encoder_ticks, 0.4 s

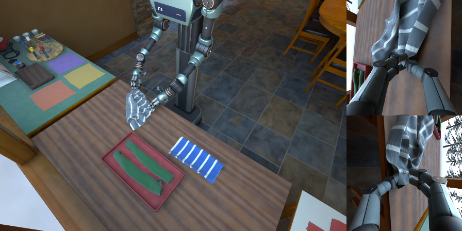R joints -28 -1 90 64 -23 -63, 380 -147 814, 73 36 -58, 62 0 78, 17, tips 0 -16 145, 12 18 146, -12 17 146. L joints -14 -6 85 40 -41 -38, 440 85 817, 56 -48 -68, -77 0 -64, 0, tips 0 4 145, 12 -1 146, -12 -1 146. Torso joints 873. Base. Camera 983 690 1724, -49 -38 -78, -61 79 0
1726,2034,3072,2779,1784,1327,17,0,-16,145,12,18,146,-12,17,146,1883,1976,3020,2499,1583,1617,0,0,4,145,12,-1,146,-12,-1,146,873,0,0,2048

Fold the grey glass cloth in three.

1735,2034,3091,2635,1744,1486,10,0,-14,146,12,12,147,-12,13,147,1883,1976,3020,2499,1583,1617,0,0,-17,133,12,15,138,-12,14,138,873,0,0,2048
